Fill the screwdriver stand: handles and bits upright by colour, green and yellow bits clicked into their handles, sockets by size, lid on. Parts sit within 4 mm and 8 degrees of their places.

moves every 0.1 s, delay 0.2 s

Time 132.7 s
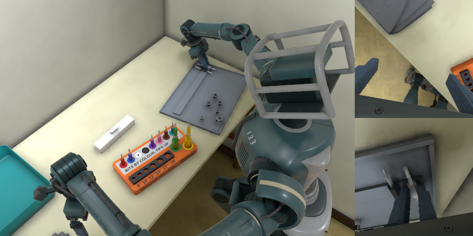C549 R538759558545587477545500589013e566689521 L443704341499600500504500600110e499664292

hold
R500494500
R499488498
R494480489501500502500
R489475478503500505500
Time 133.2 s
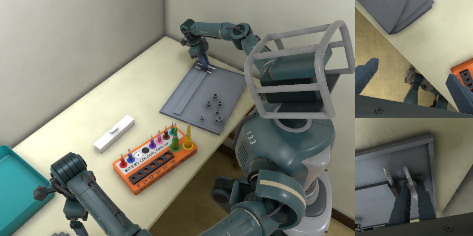C549 R538757558545587477545500589013e566689521 L443704341499600500504500600110e499664292

R483473468504500508500
R478473462505500511500e531483504
R476475458505500512500
R476477456505500512500
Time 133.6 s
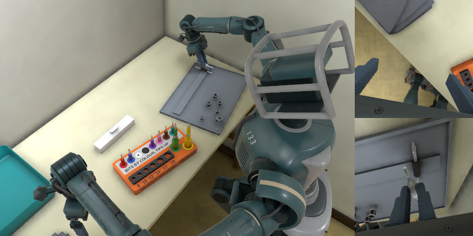C549 R533747548537591482545499589013e576682524 L443704341499600500504500600110e499664292

R475478456506500513500
R474479456506500513500
R474481455505500512500
R475482455505500512500
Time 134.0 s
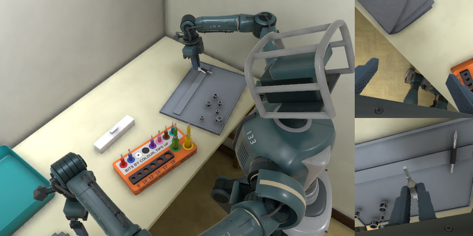C549 R522737529518598491545499589013e586678524 L443704341499600500504500600110e499664292

R475482455506500513500e494490498
R474483455506500513500e489486497
R474485454506500512500
R474486453506500512500
